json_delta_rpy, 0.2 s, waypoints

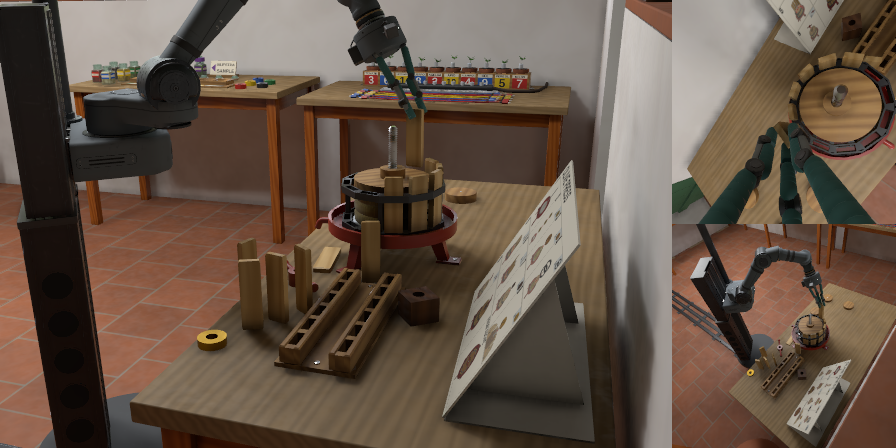R 655 -190 294, 31 -39 -87, -79 -61 0, 19. Base. Camera 12 -1556 556, 30 90 -32, 95 -33 -2

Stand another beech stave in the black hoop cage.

{"arm": {"position": {"x": 0.7, "y": 0.7, "z": -11.0}, "rotation": {"roll": -0.4, "pitch": 0.3, "yaw": 0.5}, "grip": 0.07}, "base": {"forward": -0.1, "left": 0.2, "turn_left": 0.0}}
